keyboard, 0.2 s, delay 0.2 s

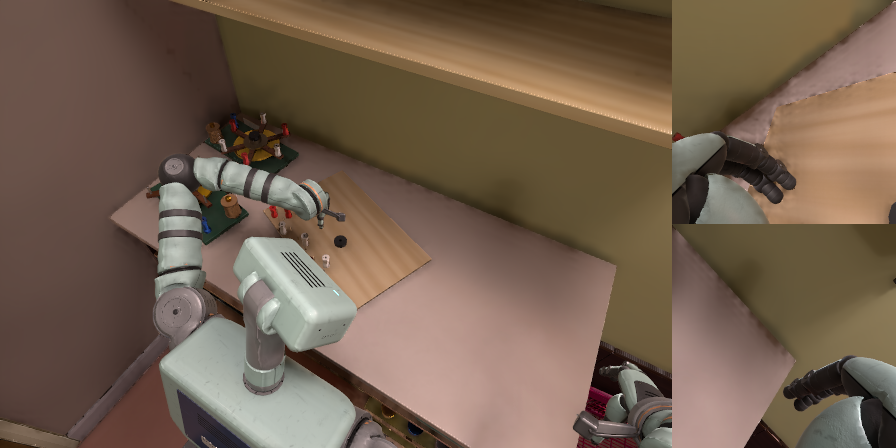R 360 587 126, 0 100 0, 54 0 84, 81, tips 13 -10 103, 18 89 104, 3 90 105. L -59 810 656, -1 100 0, -12 0 -99, 49, tips 13 -8 104, 20 -70 105, 5 -70 105. Base. Camera 919, -2 79 61, 100 3 0

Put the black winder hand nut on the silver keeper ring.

L> d10 f23 s4
